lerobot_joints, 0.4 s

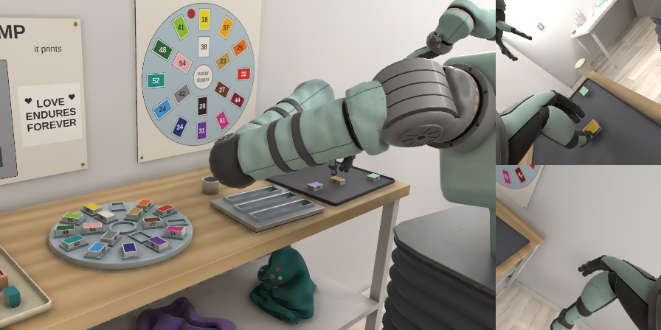R joints 85 91 -52 124 -130 90 -148, 506 -269 1009, 0 0 -100, 100 0 0, 81, tips 13 -10 103, 18 89 104, 3 90 105. L joints 62 41 -46 113 96 -81 13, 450 10 840, 1 -4 -100, -15 99 -4, 25, tips 13 -21 105, 18 -59 105, 4 -58 105. Torso joints 166. Base. Camera -345 805 1199, 79 -53 -31, -55 -84 5
{"right_j1.pos": 84.6, "right_j2.pos": 90.8, "right_j3.pos": -51.8, "right_j4.pos": 124.4, "right_j5.pos": -130.2, "right_j6.pos": 90.4, "right_j7.pos": -147.8, "right_grip.pos": 100, "right_thumb_x.pos": 12.6, "right_thumb_y.pos": -10.3, "right_thumb_z.pos": 103.3, "right_index_x.pos": 17.8, "right_index_y.pos": 89.0, "right_index_z.pos": 104.3, "right_middle_x.pos": 3.4, "right_middle_y.pos": 89.6, "right_middle_z.pos": 105.3, "left_j1.pos": 62.2, "left_j2.pos": 41.3, "left_j3.pos": -46.2, "left_j4.pos": 113.0, "left_j5.pos": 96.0, "left_j6.pos": -80.6, "left_j7.pos": 13.3, "left_grip.pos": 31, "left_thumb_x.pos": 13.0, "left_thumb_y.pos": -20.8, "left_thumb_z.pos": 104.6, "left_index_x.pos": 18.1, "left_index_y.pos": -58.5, "left_index_z.pos": 105.5, "left_middle_x.pos": 3.9, "left_middle_y.pos": -57.7, "left_middle_z.pos": 105.0, "t1.pos": 165.8, "forward.pos": 0.0, "left.pos": 0.0, "turn_left.pos": 0.0}

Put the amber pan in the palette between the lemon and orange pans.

{"right_j1.pos": 84.6, "right_j2.pos": 90.8, "right_j3.pos": -51.8, "right_j4.pos": 124.4, "right_j5.pos": -130.2, "right_j6.pos": 90.4, "right_j7.pos": -147.8, "right_grip.pos": 100, "right_thumb_x.pos": 12.6, "right_thumb_y.pos": -10.3, "right_thumb_z.pos": 103.3, "right_index_x.pos": 17.8, "right_index_y.pos": 89.0, "right_index_z.pos": 104.3, "right_middle_x.pos": 3.4, "right_middle_y.pos": 89.6, "right_middle_z.pos": 105.3, "left_j1.pos": 62.0, "left_j2.pos": 41.6, "left_j3.pos": -46.1, "left_j4.pos": 113.0, "left_j5.pos": 96.1, "left_j6.pos": -80.5, "left_j7.pos": 12.9, "left_grip.pos": 31, "left_thumb_x.pos": 12.9, "left_thumb_y.pos": -20.4, "left_thumb_z.pos": 104.6, "left_index_x.pos": 18.0, "left_index_y.pos": -58.2, "left_index_z.pos": 105.4, "left_middle_x.pos": 3.9, "left_middle_y.pos": -57.7, "left_middle_z.pos": 104.5, "t1.pos": 165.8, "forward.pos": 0.1, "left.pos": 0.0, "turn_left.pos": 0.0}
